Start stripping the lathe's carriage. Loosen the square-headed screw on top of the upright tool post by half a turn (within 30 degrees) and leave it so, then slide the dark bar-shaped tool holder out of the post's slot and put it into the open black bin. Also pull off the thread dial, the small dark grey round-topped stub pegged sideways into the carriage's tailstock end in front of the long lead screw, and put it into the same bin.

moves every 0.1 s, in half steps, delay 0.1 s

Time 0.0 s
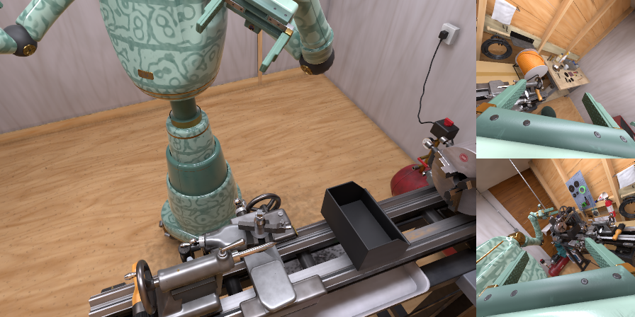C546 R365557412597507475474537411110e326597483 L493556368450529419417457536110e546602443

hold
R500504500e490498507 L500504500e507498506
R500518500e477502517 L500518500e517502514
R498536501e468512522 L500534500e522514521
R498550501e468524522 L500548500e518526523
R498556501e474530520 L500556500e512536523
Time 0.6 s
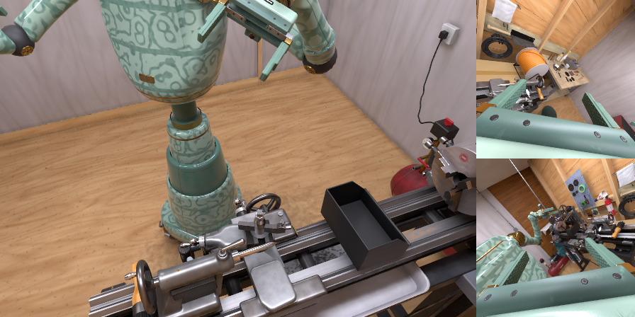C546 R365562412597507475474537411110e322598485 L493562368450529419417457536110e548603446

R500550500e480532515 L500552500e509536516
R500544500e482532510 L500544500e508534509
R500542500e483532507 L501542502e508532508
R499536503e483530507 L501536502e515520511
R501520502e484520504 L501522502e523498514
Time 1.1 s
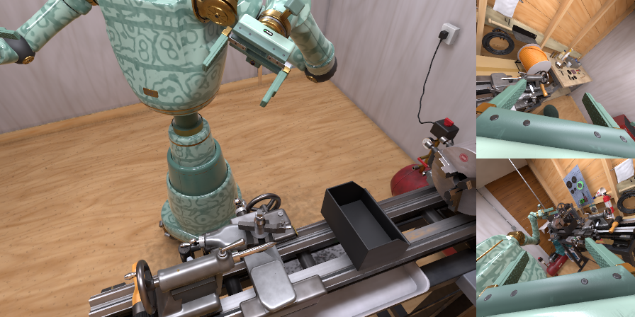C546 R365575412597507475474537411110e316606489 L493575368450529419417457536110e551612450

R501506502e489504505 Le521486513
hold
hold
hold
hold
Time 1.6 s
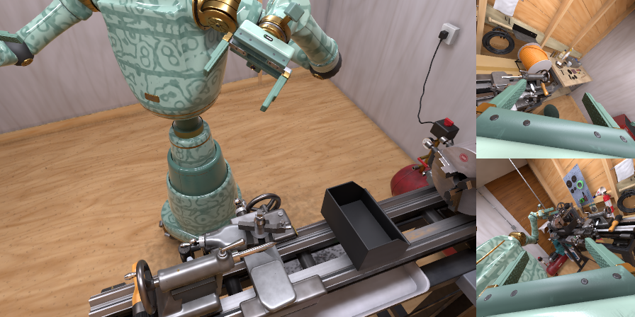C546 R365576412597507475474537411110e314608490 L493576368450529419417457536110e555611452

L503514477498512475460
L508530453496524450460
L510538441496530439460
L511538443496532441476
L510536448496534441500
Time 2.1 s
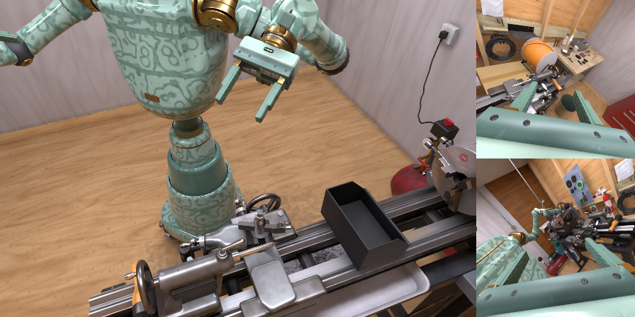C546 R365577412597507475474537411110e314608490 L495582359449545426415487551055e557604446

L511534454497536442500
L509526466498530455500
L506518478497522468500
L504512485499516477500
L504512485499516477500e494490476
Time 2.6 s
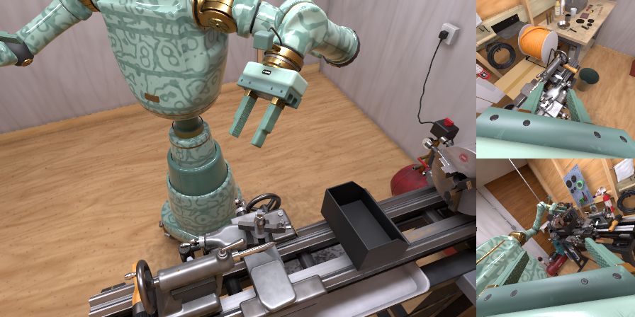C546 R365577412597507475474537411110e314608490 L497590349453563439433520572046e558592435

L506512484500516478500e481522467
L505510487498514481500e463554455
L502508488499514483500e452564449
L500506489500514485500e447558447
L501506491500514485500e449546452
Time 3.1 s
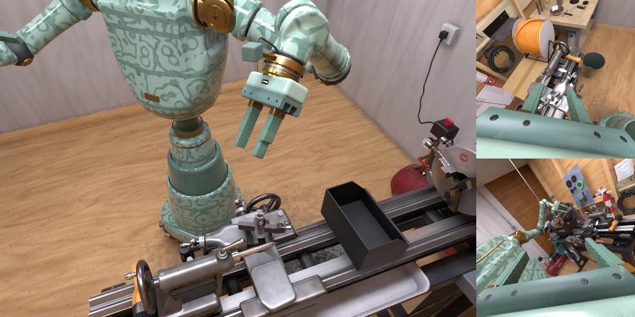C546 R365577412597507475474537411110e314608490 L498593346457571445448531580046e551599425

L501506491497514484500e451536458
L501506491497512484500e456528462
L503510488505510481500e467506464
L506516482513510475500e488474468
L507520482517508473500
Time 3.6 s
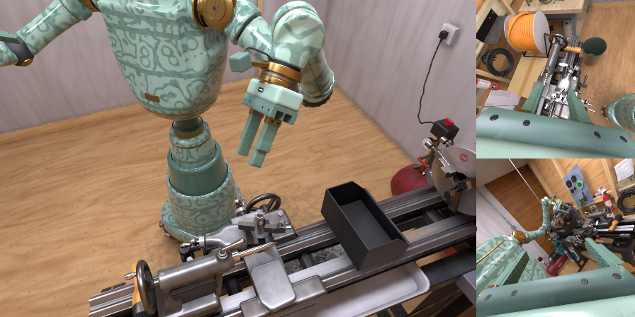C546 R365577412597507475474537411110e314608490 L498595343463579451463536586046e539607414

L507520486519508472500
L509524485521508474500
L510528483522508475500e487460471
L507534482523508477500e472476464
L506536482523510477500
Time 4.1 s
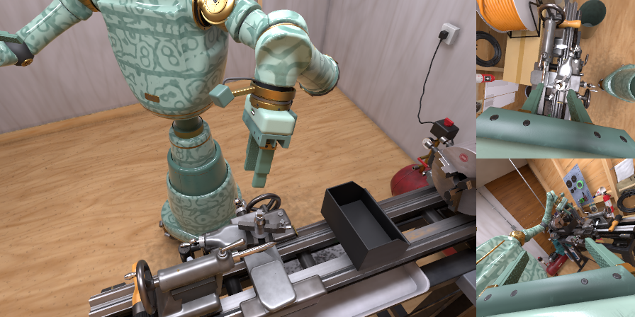C546 R365577412597507475474537411110e314608490 L501602338480593470478526594046e539594407

L505536487524510479500
L506536493526512480500
L506534498527512482500
L504534500525512483500
L503526503519508488500
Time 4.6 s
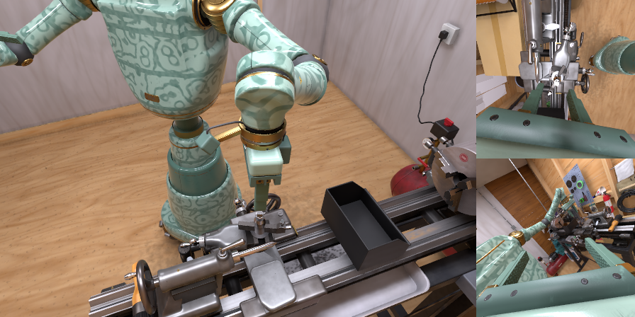C546 R365577412597507475474537411110e314608490 L502611335496600494491506599046e531589399

hold
hold
hold
hold
L500502500500500500482
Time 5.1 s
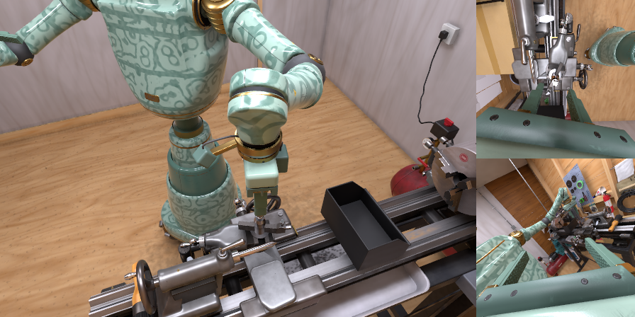C546 R365577412597507475474537411110e314608490 L502614336500600500493500600046e528588397

L501520502500502500500
L503538503500504500500
L503542503500504500500
L503536501
L501526502
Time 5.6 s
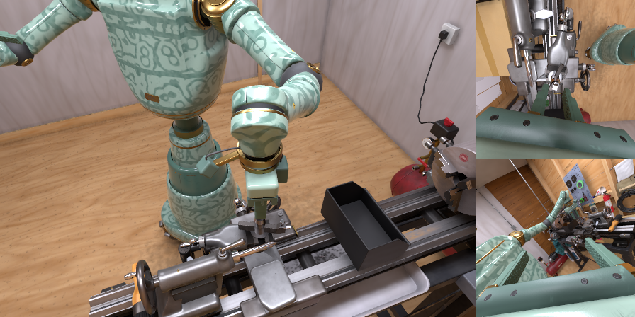C546 R365577412597507475474537411110e314608490 L503621336500600500496500600028e528593398

L501518502
L500508500
L500502500
hold
L501500502500500500472
hold
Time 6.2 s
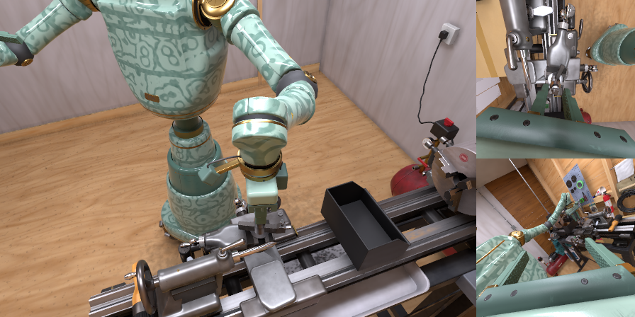C546 R365577412597507475474537411110e314608490 L503625336500600500496500600028e526598398

hold
hold
hold
hold
L501498502500470500500
L501498502500436500500
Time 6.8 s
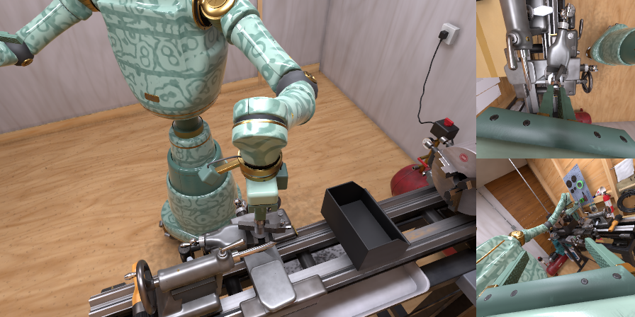C546 R365577412597507475474537411110e314608490 L503625336500600500494500600010e526598398

L501498502500408500500e512486502
L499498503502394499500
L498498501502386499500e519468503
L500500500500386500500
L501500502500384500500
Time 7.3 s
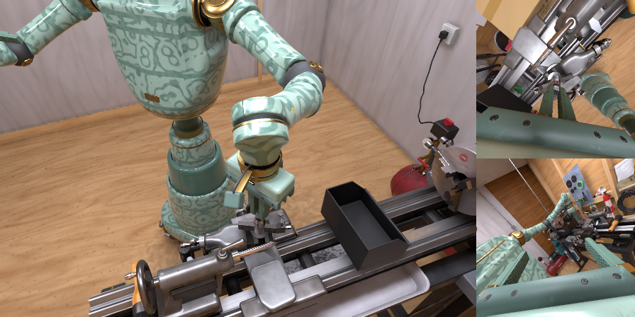C546 R365577412597507475474537411110e314608490 L503625336500600500419500558010e530593399

L501500502502384499500
L500500500502384499500
L500500500502386499500
L501500502500386500500
L501500502500384500500
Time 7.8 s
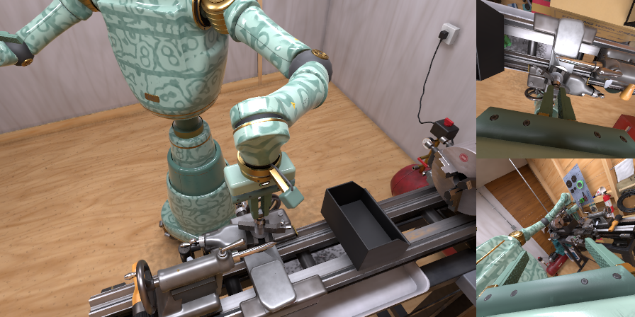C546 R365577412597507475474537411110e314608490 L503624336500600500409500459010e533587399

L501500502502384499500
L501500502502386499500
L501500502502398499500
L501500502500416500500
L501500502500450500500
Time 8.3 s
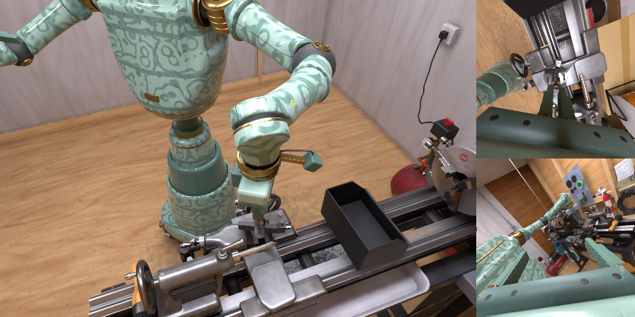C546 R365577412597507475474537411110e314608490 L503624336500600500483500401010e534584400

hold
hold
L501500502502500499500
hold
hold
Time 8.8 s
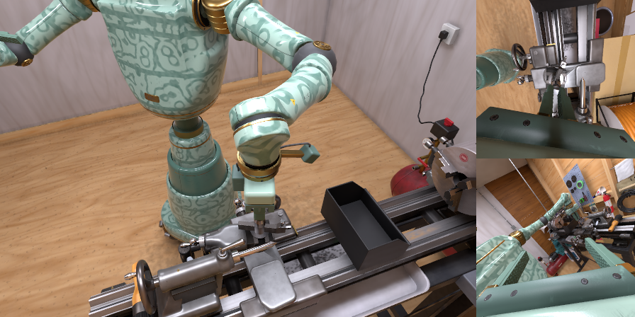C546 R365577412597507475474537411110e314608490 L503624336500600500497500400010e534583400

L501500502500500500519
hold
hold
hold
L504500500500502500500
L525508498500512500500
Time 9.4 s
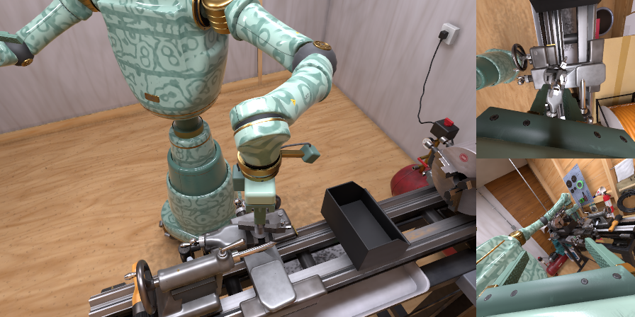C546 R365577412597507475474537411110e314608490 L503625336500600500497500400029e534583400

L545520494500520500500
L545538494500516500500
L533552497500508500500
L519548498
L509534501
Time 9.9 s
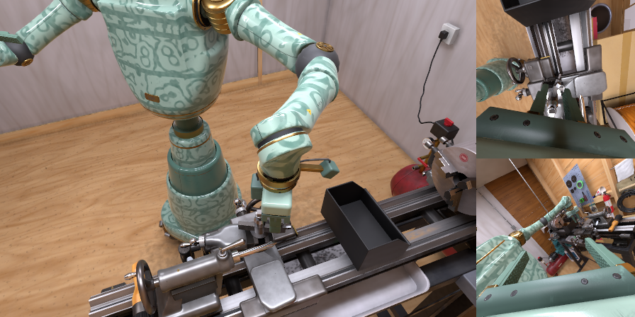C546 R365577412597507475474537411110e314608490 L511632335500600500487500401029e536585402

L504518500
hold
L500500500
hold
L498498501500500500471
hold
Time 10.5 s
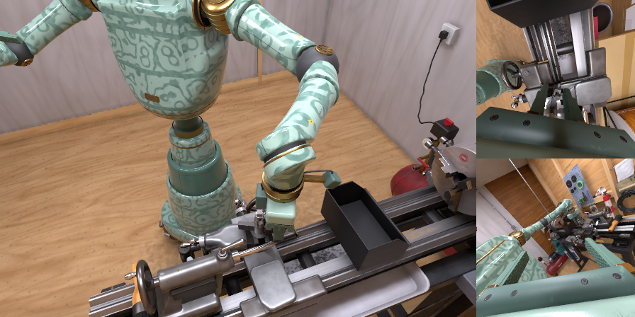C546 R365577412597507475474537411110e314608490 L513637334500600500486500401029e537587402

L501500502
L501500502
hold
hold
L514500498
L529500496
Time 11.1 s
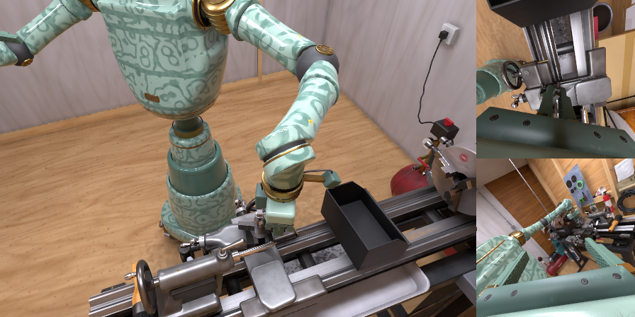C546 R365577412597507475474537411110e314608490 L513637334500600500486500401011e537587402

L545500494
L558500493
L561500491
L558500493
L535500496
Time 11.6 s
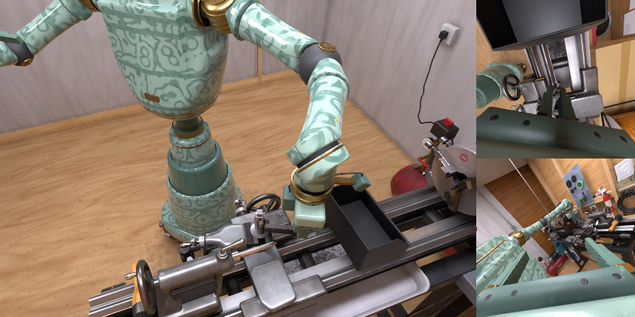C546 R365577412597507475474537411110e314608490 L526637333499600501486500401011e538586403

L514498498
hold
hold
hold
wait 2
L499496503
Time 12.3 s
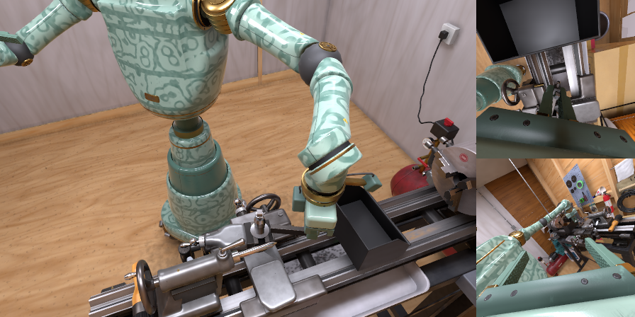C546 R365577412597507475474537411110e314608490 L529637332500600500486500401011e538586404

hold
hold
hold
L513466499500514500500
L526438500500528500500
L536436502498536501500
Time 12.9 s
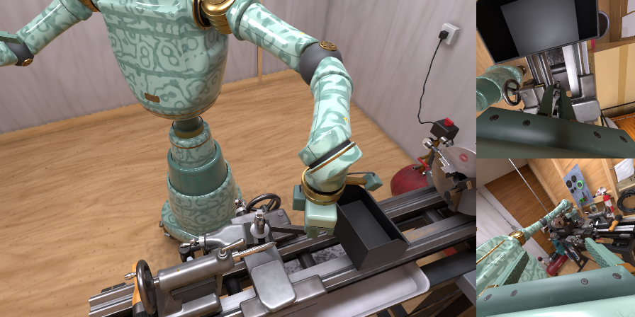C546 R365577412597507475474537411110e314608490 L530635332500600500483500402011e539585404

L539456505500538500500
L542476506500540500500
L542488506500540500500
L545494509500540500500
L548498510500538500500
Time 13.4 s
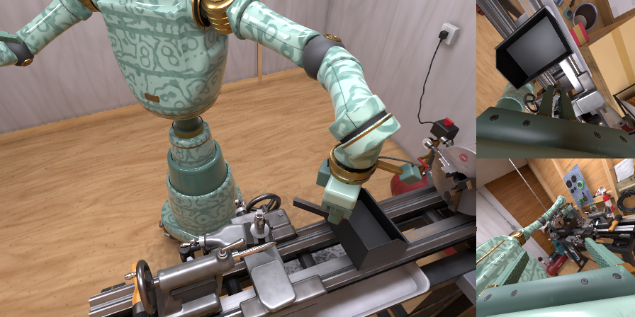C546 R365577412597507475474537411110e314608490 L540625333500600500450500413011e540582405

L550502509500538500500
L551502508500540500500
L551502508500540500500
L550502509499540498500
L550502509497540499500
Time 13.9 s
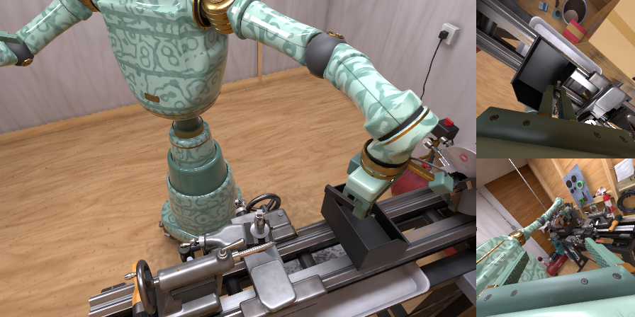C546 R365577412597507475474537411110e314608490 L553625335499600501423500436011e542581406

L550500509500540500500
L547500508500536500500
L540502507499532498500
L526500504499520498500
L510498502500508500500
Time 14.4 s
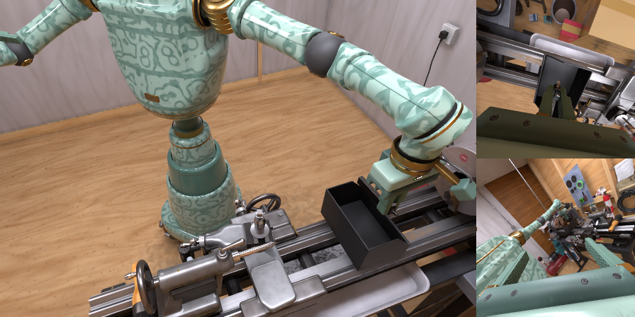C546 R365577412597507475474537411110e314608490 L565626338500600500406500466011e541581406

hold
hold
hold
hold
L500532504
L501566506
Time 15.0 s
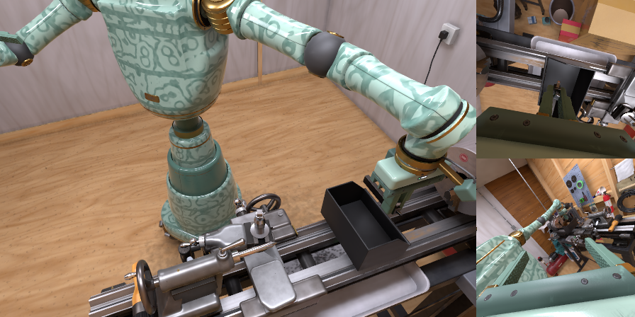C546 R365577412597507475474537411110e314608490 L566626338500600500405500469011e541580405

L502586506
L502586504
L499574503
L498554501
L501536502
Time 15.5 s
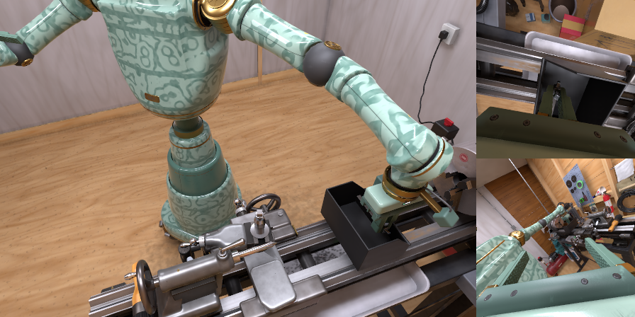C546 R365577412597507475474537411110e314608490 L566646338500600500405500469011e541587406

L501524502
L501512502
L500502500500500500510
hold
hold
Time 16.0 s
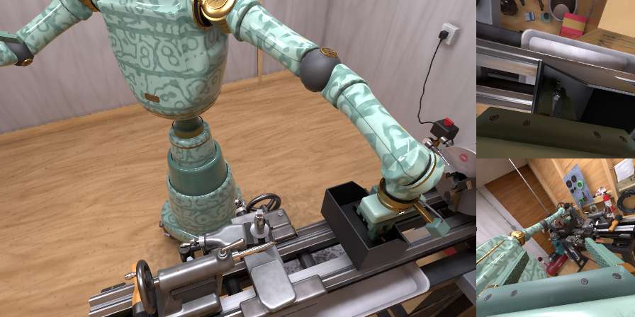C546 R365577412597507475474537411110e314608490 L566652339500600500405500469017e539590405

hold
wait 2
L501462502
L498422501
L491396499492500497500
L476394499483500496520
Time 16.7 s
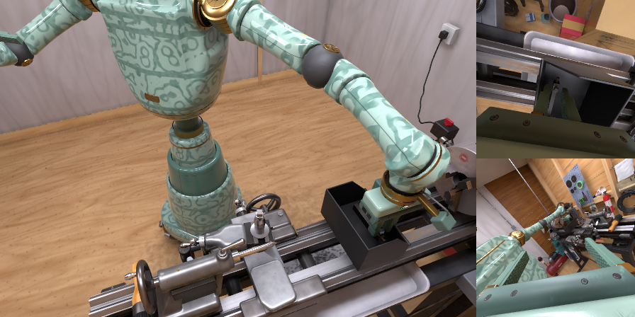C546 R365577412597507475474537411110e314608490 L566645338500600500405500469021e541587407

L457404501473502494500
L436420499466504493500
L411442501466506491500e539412566
L394460502466506493500e523436549
L386474503465506495500
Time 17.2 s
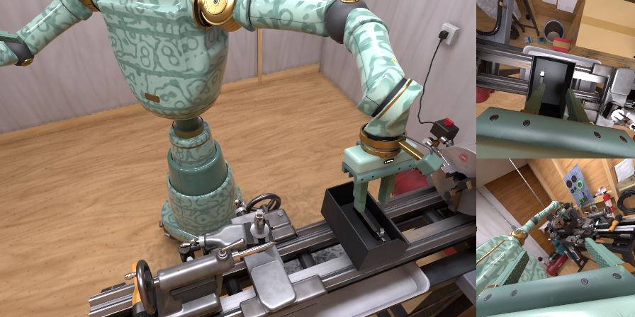C546 R365577412597507475474537411110e314608490 L554622337508597476404501471041e555568423

L386478503465506493500
L384480504465504493500
L382480503465504493500
L382486503466506493500
L384492504466506493500
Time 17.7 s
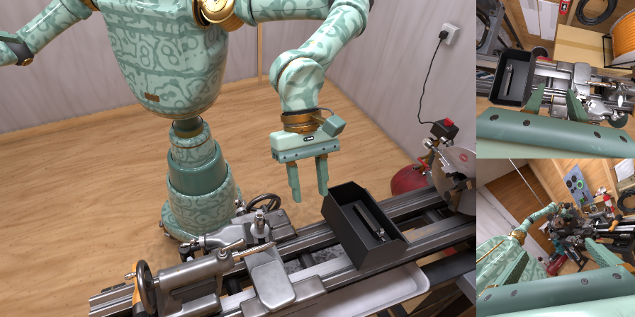C546 R365577412597507475474537411110e314608490 L524615338514583447403500475041e556562427

L387500505466504493500
L388508509467504494500
L388518513479502496500
L390530518
L395542519500500500500
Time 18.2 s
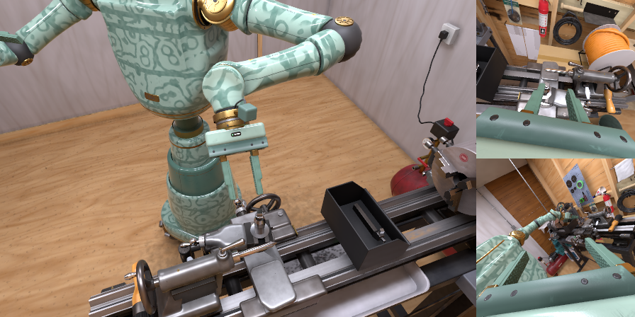C546 R365577412597507475474537411110e314608490 L494617340516565426402500478041e549582414

L400554521
L405562521503500501500
L410566519
L424570506
L444574496503502501500
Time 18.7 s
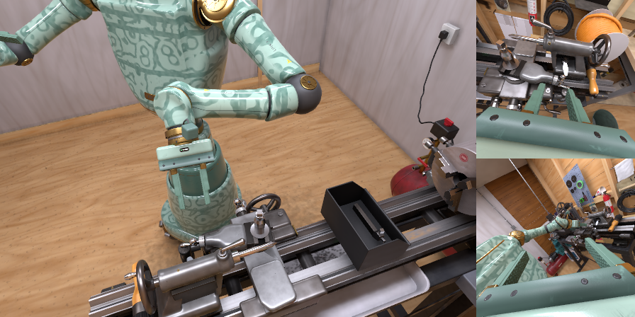C546 R365577412597507475474537411110e314608490 L468631344516566427402500478041e528606403

L470564487
L491546484
L502524488
hold
hold
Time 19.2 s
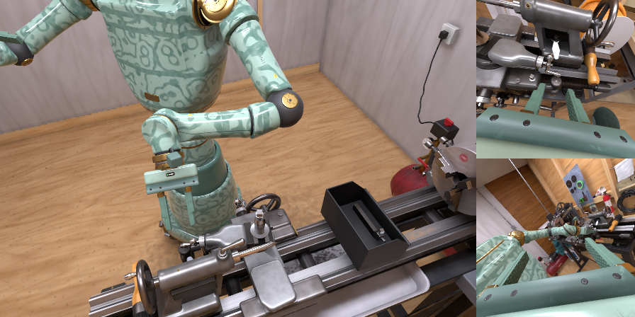C546 R365577412597507475474537411110e314608490 L460645341516567427402500479041e521613403

hold
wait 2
L503514481
L504530464
L505534461
L506528467
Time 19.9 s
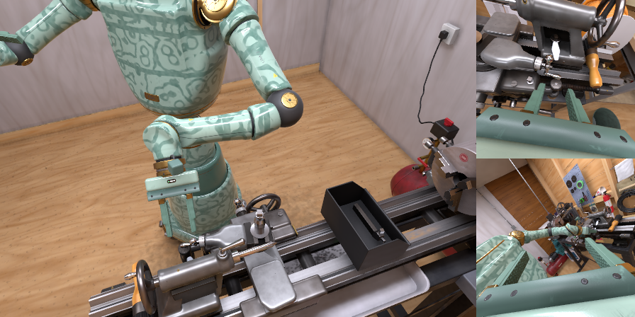C546 R365577412597507475474537411110e314608490 L461648338516567427402500479041e520613403

L505518476
L504512485
L501506493
hold
L500500500
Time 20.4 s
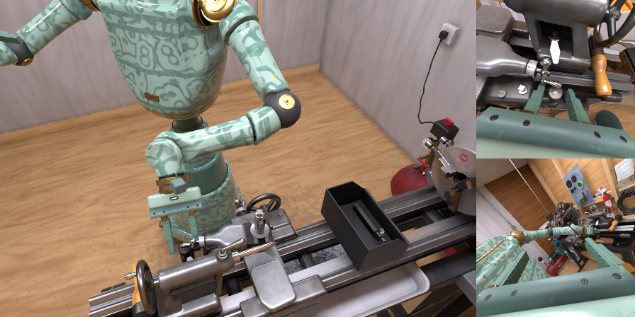C546 R365577412597507475474537411110e314608490 L462653332516567427402500479041e519613402

L503500501500500500460
hold
hold
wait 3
L488498498
L476498495
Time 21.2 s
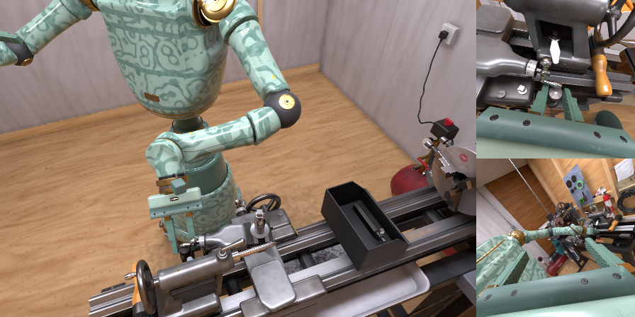C546 R365577412597507475474537411110e314608490 L462653332516567427402500479028e519613402

L462498488
L450498484
L447498483
L448498485
R486504493 L491502495500500500500
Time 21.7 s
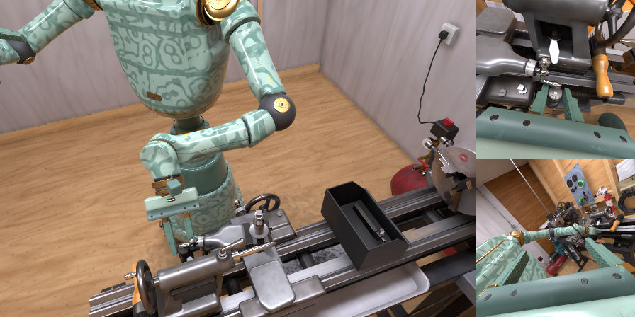C546 R367576413597507475474537411110e314608490 L461653331520567429403503475028e514615401

hold
hold
L510494504500500500500
R516496502 L518496506
L495496498498500501500
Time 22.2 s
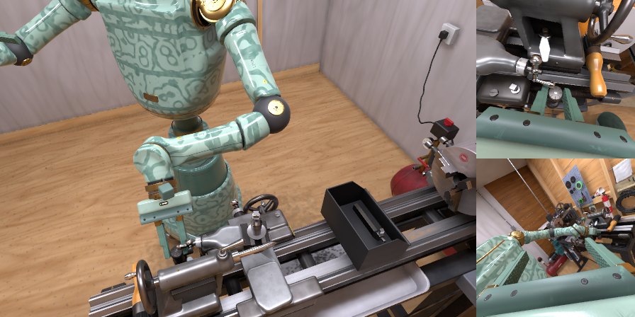C546 R365577412597507475474537411110e314608490 L459654330520568429403503476028e513615400

R496502500 L452492485496502506500
L439490485496504506500
L462494492
R499498503 L488496498
hold
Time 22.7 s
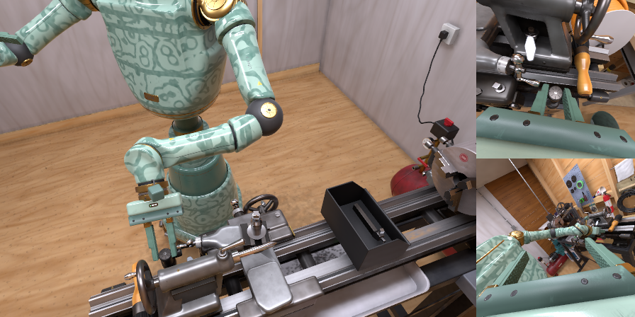C546 R365577412597507475474537411110e314608490 L452653328517567428403500478028e508616399

hold
L503498503
R501500502 L506498504
L506498504
hold
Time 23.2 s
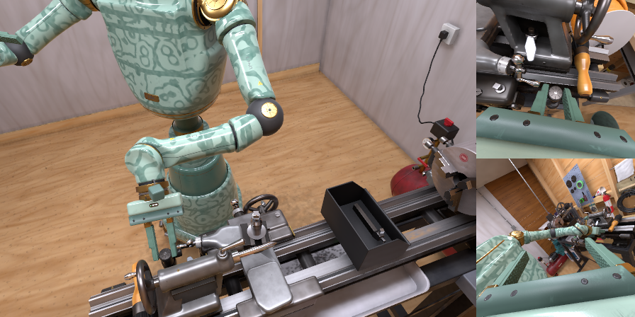C546 R365577412597507475474537411110e314608490 L452653328517567428402500478028e509616399

hold
hold
L498472527
R501498502 L498444551500502500500
L513420555500506500500
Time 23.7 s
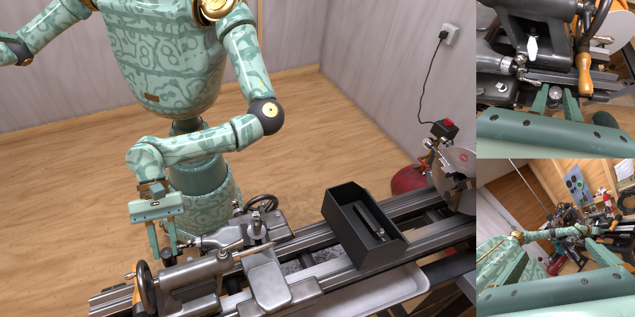C546 R365577412597507475474537411110e314608490 L452652330517567428402500478028e509616400

L531408543500510500500
L552406530502512499500
L563410521502516499500
L579422516502516499500
L590434516502516499500
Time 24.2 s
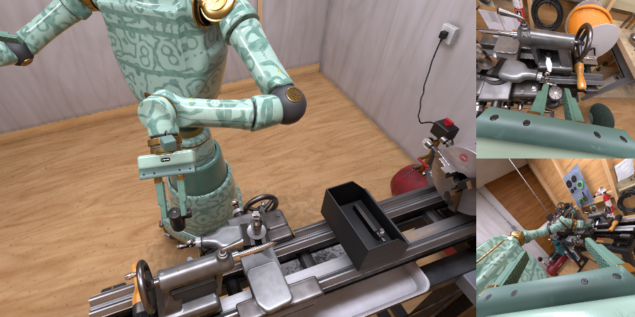C546 R365577412597507475474537411110e314608490 L461630340509568427401500487028e524607401

L598446515502516499500
L602456515503514501500
L606464514503514501500
L606470514502514499500
L607474511502514499500e542338597
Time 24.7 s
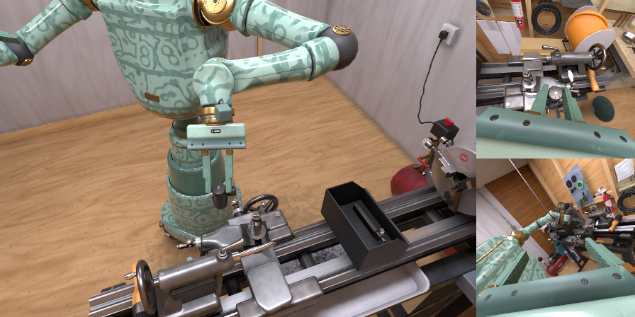C546 R366577412597507475474537411110e314608490 L487617344499569428400499501028e551578417

L608480508502514499500
L612482502502506499500
L614486497503496501500
L616490492503484501500e497456543
L617496489502474499500e498476527
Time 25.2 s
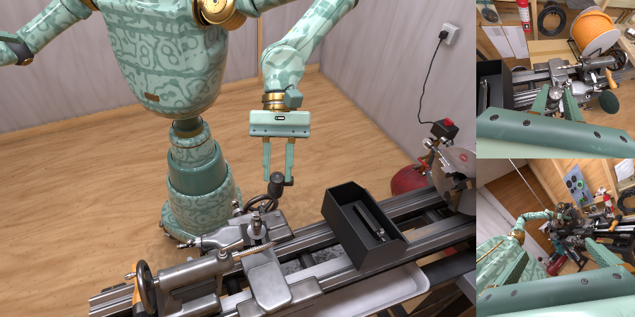C546 R366577412597507475474537411110e314608490 L515612345494570429400500508028e557546439

L616500487504472498500e497486514
L614502486504472498500
L607504485502474499500
L596504485502476499500
L573504488502480499500
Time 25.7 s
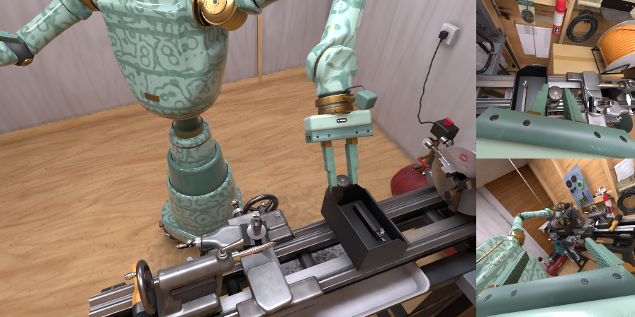C546 R366577412597507475474537411110e314608490 L545612341510572431401500485028e556541442

L551500493502486499500
L527498497
L509498501500498500500
hold
hold
